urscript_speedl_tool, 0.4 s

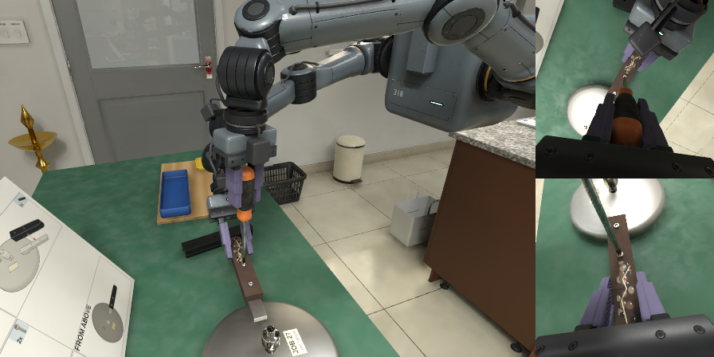R -62 444 539, 21 71 -67, -95 0 -30, 33. L -42 288 499, -5 100 -2, 79 5 61, 30. Base. Camera 499, 0 45 89, 100 0 0

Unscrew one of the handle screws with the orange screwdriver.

speedl(in_tool([0.000, 0.000, 0.000, 0.00, 0.00, 0.00]), a=5) # right
rq_move(255) # right
speedl(in_tool([0.002, -0.001, 0.011, 0.01, -0.01, -1.53]), a=5) # left
rq_move(255) # left
set_base([0.000, 0.000, 0.000])
